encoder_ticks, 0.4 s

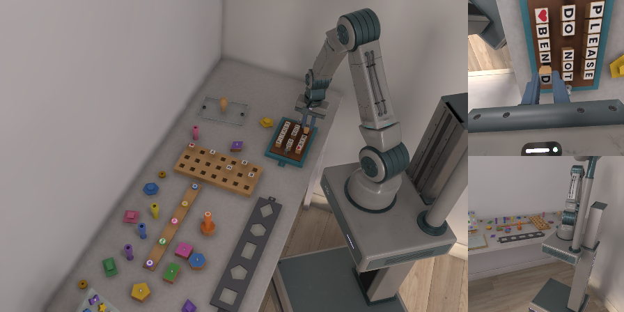R joints 71 30 -11 129 15 22 -148, 125 -378 81, 0 0 -100, 81 -59 0, 18. Torso joints 576. Base. Camera 772 821 1413, -19 -63 -75, -97 24 5
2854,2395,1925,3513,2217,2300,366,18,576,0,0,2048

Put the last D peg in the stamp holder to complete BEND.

2876,2441,1950,3508,2229,2257,356,0,576,0,0,2048
